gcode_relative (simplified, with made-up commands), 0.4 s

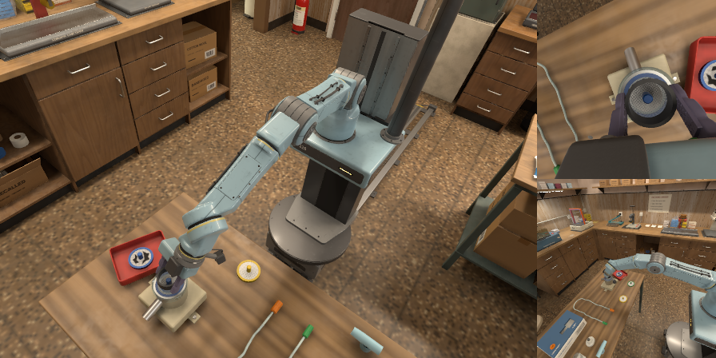R 859 28 920, 51 -7 -86, -15 -99 0, 53. Base. Camera 1064 380 1706, -58 -37 -72, -61 79 9

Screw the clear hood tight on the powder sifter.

G91 G1 X1.2 Y0.4 Z0.0 A0.0 B0.0 C-2.1 S43.1
